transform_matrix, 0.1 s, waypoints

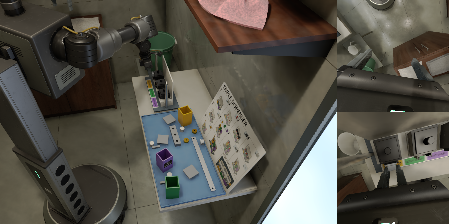R 604 -193 929, 5 -15 -99, -76 -65 6, 19. L 540 331 1260, 0 0 -100, 0 100 0, 110. Camera -493 -888 1941, 62 32 -72, 47 -88 1
right matrix: 0.654 -0.755 0.049 0.604 -0.743 -0.653 -0.149 -0.193 0.145 0.061 -0.988 0.929; gripper: 0.019
left matrix: -1.000 -0.001 -0.001 0.540 -0.001 1.000 -0.002 0.331 0.001 -0.002 -1.000 1.260; gripper: 0.110

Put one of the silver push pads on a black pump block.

right matrix: 0.647 -0.757 0.094 0.603 -0.749 -0.654 -0.106 -0.194 0.142 -0.002 -0.990 0.924; gripper: 0.009
left matrix: -1.000 -0.011 0.000 0.541 -0.011 1.000 0.000 0.329 0.000 0.000 -1.000 1.261
